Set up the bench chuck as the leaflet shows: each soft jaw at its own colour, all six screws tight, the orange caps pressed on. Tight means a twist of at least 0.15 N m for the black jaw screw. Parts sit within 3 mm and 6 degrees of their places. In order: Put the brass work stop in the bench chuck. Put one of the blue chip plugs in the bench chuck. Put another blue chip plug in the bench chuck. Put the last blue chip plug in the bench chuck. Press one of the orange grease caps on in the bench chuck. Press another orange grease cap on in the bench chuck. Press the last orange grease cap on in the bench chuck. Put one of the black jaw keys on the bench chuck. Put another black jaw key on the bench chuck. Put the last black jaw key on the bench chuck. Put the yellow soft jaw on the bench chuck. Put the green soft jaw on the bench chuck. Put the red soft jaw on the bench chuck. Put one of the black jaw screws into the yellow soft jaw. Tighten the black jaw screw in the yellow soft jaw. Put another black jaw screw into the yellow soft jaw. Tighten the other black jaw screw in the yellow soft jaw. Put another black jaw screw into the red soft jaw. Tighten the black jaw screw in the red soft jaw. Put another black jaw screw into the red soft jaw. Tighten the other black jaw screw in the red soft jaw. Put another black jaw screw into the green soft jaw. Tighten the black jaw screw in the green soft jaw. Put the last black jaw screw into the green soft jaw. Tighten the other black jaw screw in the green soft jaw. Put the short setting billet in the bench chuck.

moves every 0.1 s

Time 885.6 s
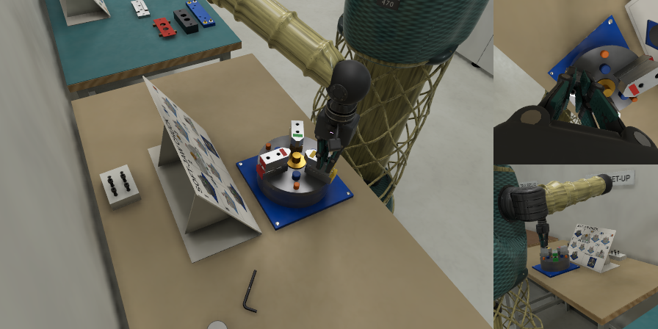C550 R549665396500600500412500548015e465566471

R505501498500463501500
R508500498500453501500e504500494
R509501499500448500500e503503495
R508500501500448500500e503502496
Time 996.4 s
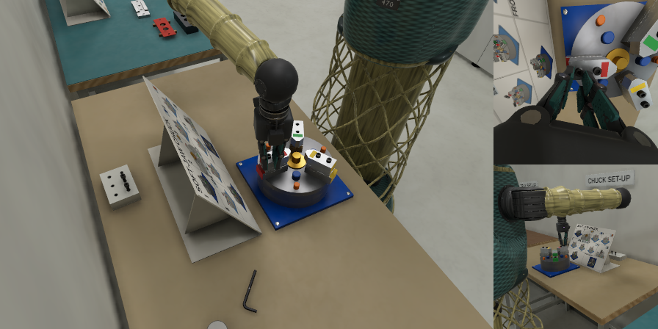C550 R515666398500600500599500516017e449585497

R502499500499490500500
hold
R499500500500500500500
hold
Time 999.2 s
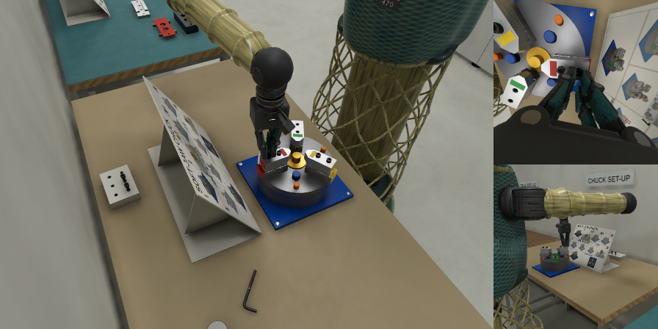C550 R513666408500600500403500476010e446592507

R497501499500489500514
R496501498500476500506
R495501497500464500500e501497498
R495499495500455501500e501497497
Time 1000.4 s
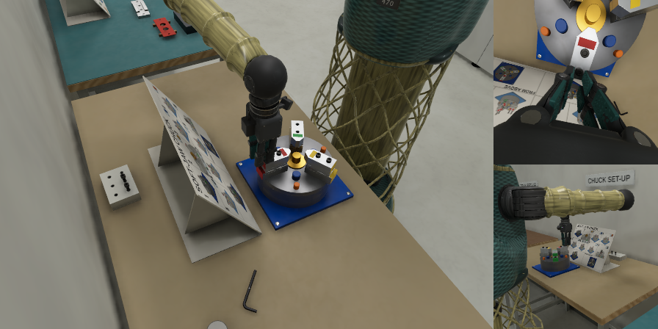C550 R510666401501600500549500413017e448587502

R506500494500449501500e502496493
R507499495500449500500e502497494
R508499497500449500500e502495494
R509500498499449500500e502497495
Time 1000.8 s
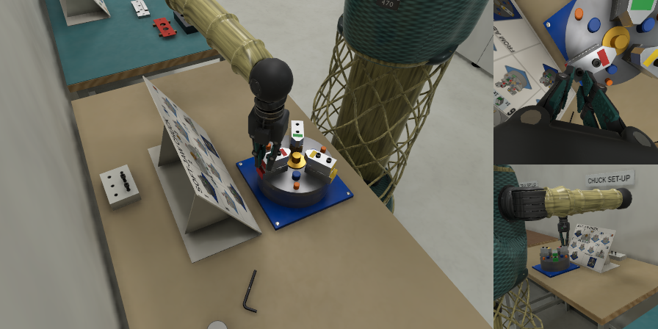C550 R512666399500600500596500473017e449585498

R508499499499456500500e502499496
R505499500500467501500e501496497
R503501501500481501500e500499499
R501500500500493500500
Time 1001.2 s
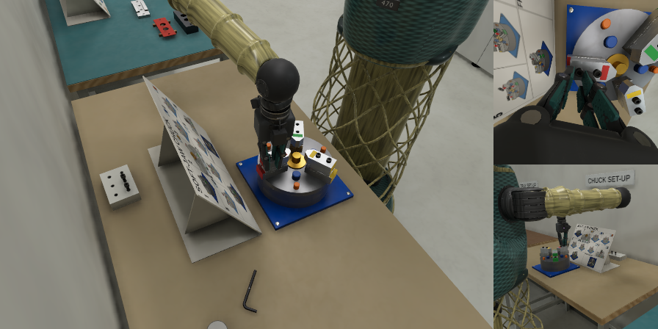C550 R515666398500600500597500524017e449585497

hold
hold
R499500500500511500483
R497500500500524500500
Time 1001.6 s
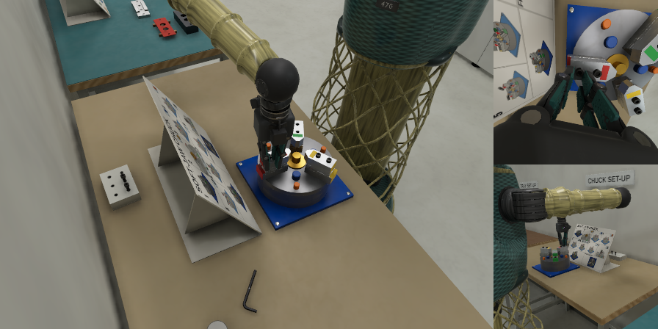C550 R515666398500600500598500518016e449585497

R495500501500537500500e499503503
R492501501500546500500e498505505
R492501503500550499500e497505508
R493501504500551500500e497502507
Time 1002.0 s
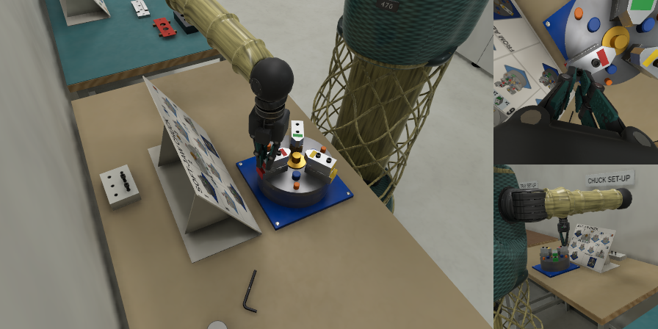C550 R512666399500600500589499455010e448586499

R494501506501552500500e497501507
R495501507501551500500e497505508
R496501507500550500500e497502508
R498501508500549500500e497501508
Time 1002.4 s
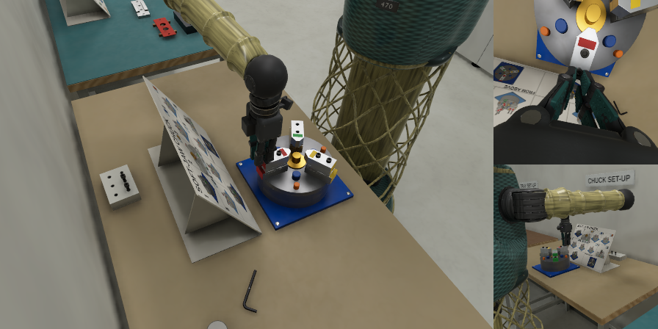C550 R509666402500600499531499405010e447587503

R499501508501549500500e497505508
R501501508501549500500e498504506
R502501507501549499500e499504504
R503501507501548499500e499505504
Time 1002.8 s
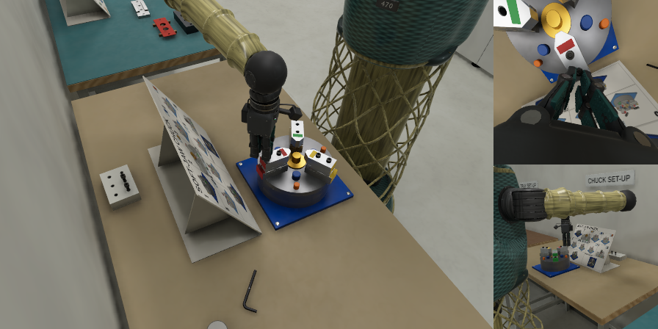C550 R509666405500600500458500409010e446589506

R505501506501548500500e499506503
R506501505501549500500
R506501504500543500500
R505501502500533500500
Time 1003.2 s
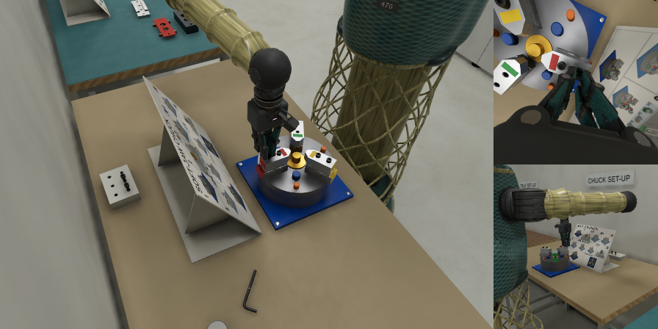C550 R512666407500600499409500458010e446590507

R503501501500520499500
R501501500501508499500
hold
hold
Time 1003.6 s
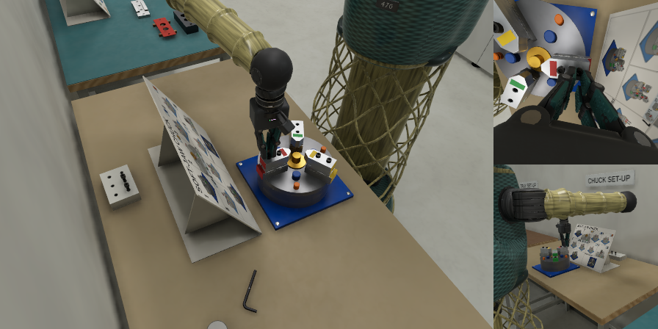C550 R513666408501600500403501476010e446590506

R498501499500489501514e499503502
R496501498500477501506
R495501497500464500500
R495500495500455500500e500496499
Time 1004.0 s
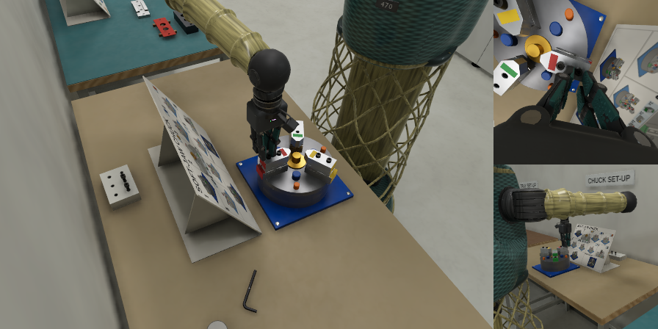C550 R511666407500600500416500446017e446590507

R495499494500452501500e501498497
R496499493500451501500e501496496
R498499493500451500500e501495496
R499500493500451500500e501497496
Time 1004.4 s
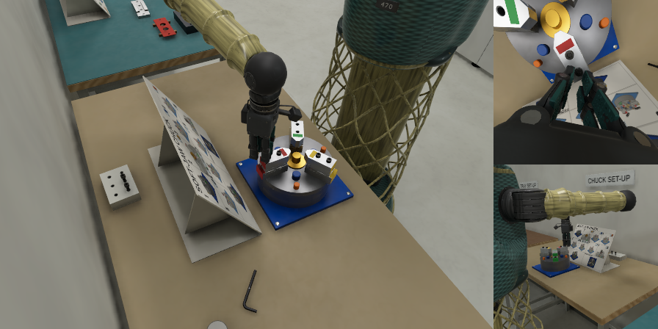C550 R509666404500600500475500403017e446588505

R500500492500452500500e502498494
R502500492500452500500e503498492
R503499492499451501500e503497492
R505500493499449501500e503497492
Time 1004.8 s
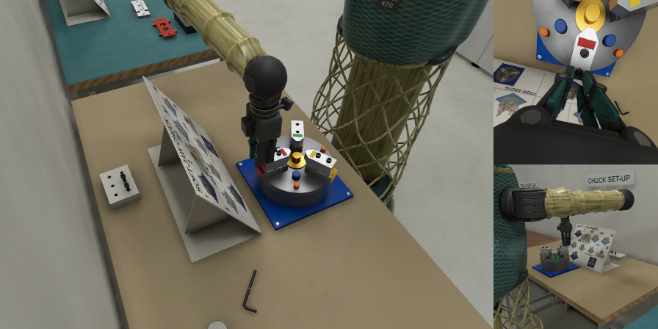C550 R510666401500600500547500412017e447587502

R506500494500449500500e503497492
R507499495500449500500e503496492
R508500497500449501500e502497494
R509499498500449501500e502495494
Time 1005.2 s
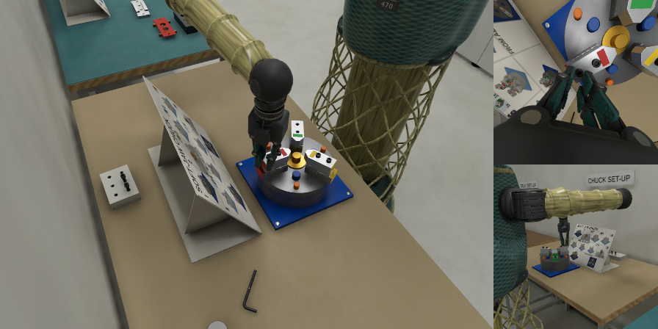C550 R512666399500600500596500471017e449586498

R508499499500455500500e502497495
R506499500500466500500e500499499
R503500501500480500500
R501500500500492500500
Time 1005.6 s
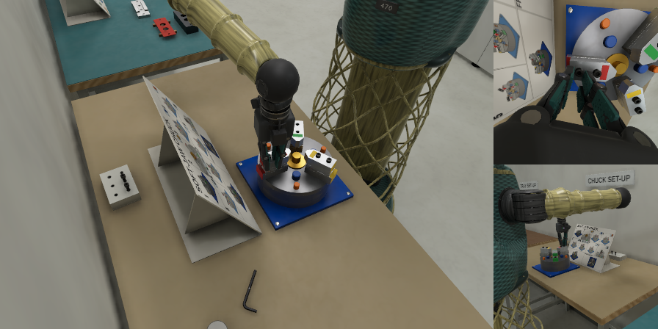C550 R515666399500600500597500523017e449585497

hold
hold
R501500500500501500483
hold
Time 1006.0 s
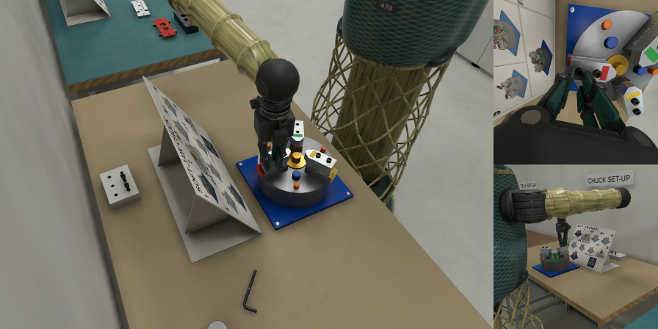C550 R515666398500600500597500524017e449585497

R500500500500500500500
hold
hold
hold
R498500500500511500500
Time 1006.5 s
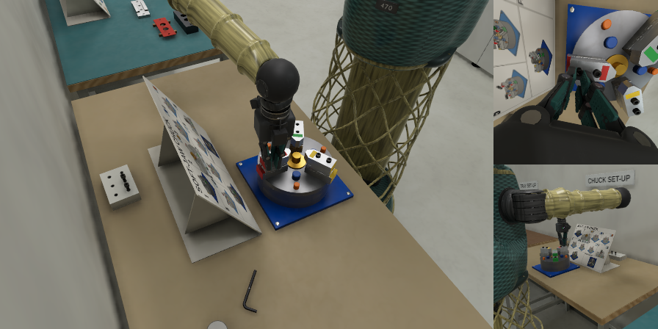C550 R515666398500600500597500524010e449585497

R496500500500524500500
R494501501500538500500e498504505
R492501502500548500500e497504507
R492501503500550500500e497502507
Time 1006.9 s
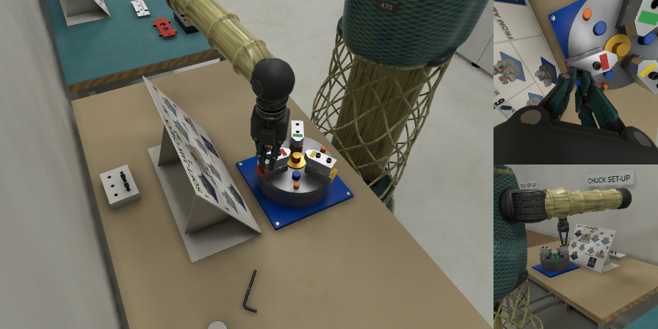C550 R512666398501600500596499471010e449586499

R493501505501550500500e497502507
R494501506501550500500e498503506
R495501507501550500500e498503506
R497501508501550500500e498502506
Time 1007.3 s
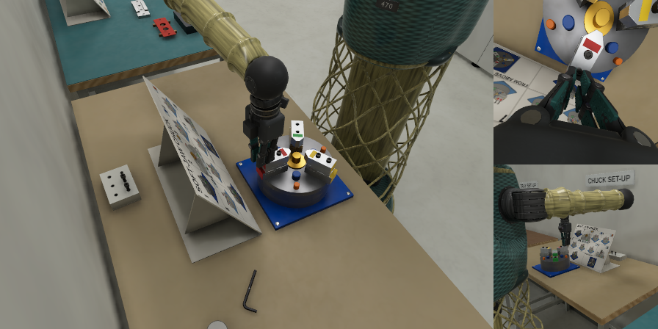C550 R510666401501600500548499412010e447587502

R498501508501551500500e498504506
R500501508501550500500e498504506
R501501508500549500500e498504506
R502501507500548500500e498501505
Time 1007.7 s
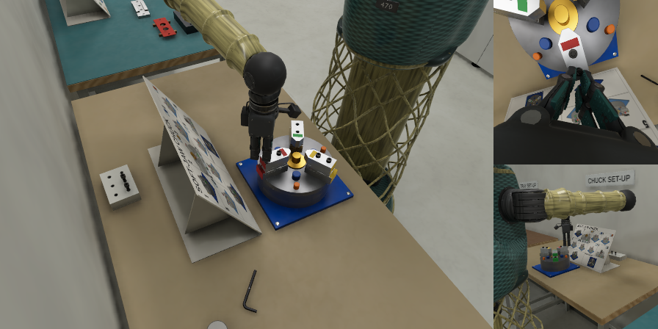C550 R509666404500600499474499403010e446588505

R504501507501548500500e499503503
R504501505501544500500e500504501
R504501504501534499500e500504501
R503501502500527499500
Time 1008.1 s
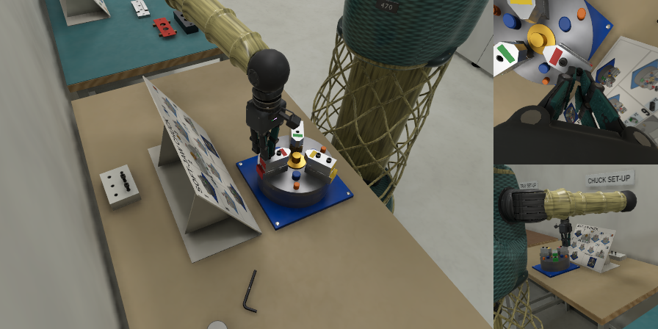C550 R511666407500600500421500438010e446589507

R503501502500525500500
R503501501500524500500
R503501501501524500500
R503501500501521500500e500503499
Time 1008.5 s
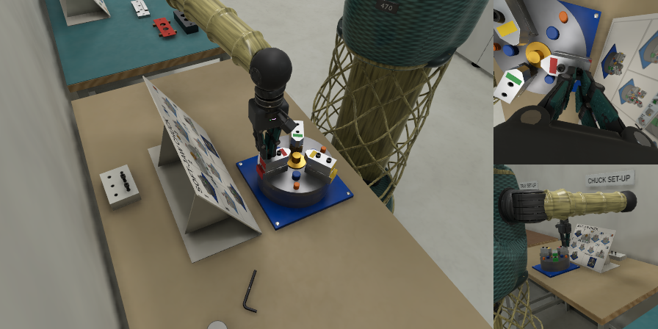C550 R512666408500600500405500470011e446589507

R501502499500512500500
R500502499
hold
hold
R500500499500500500500
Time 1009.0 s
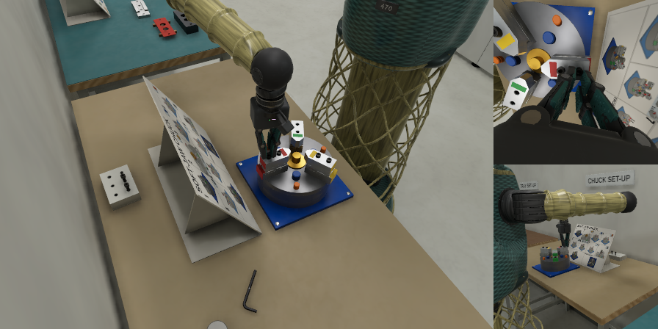C550 R513666408500600500402500480012e446590507

hold
hold
hold
R500500500
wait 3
R500500500500500500515
R500500500500500500506
hold
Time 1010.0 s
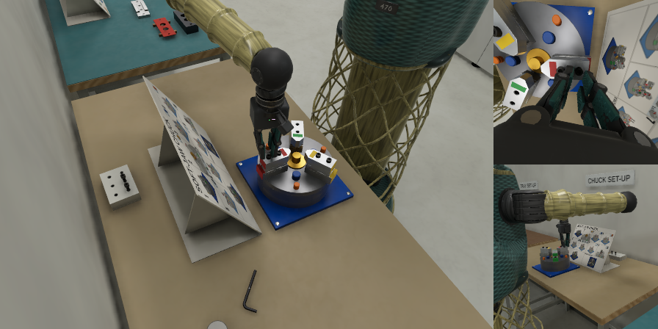C550 R513666408500600500402500481025e446590507

hold
hold
hold
hold
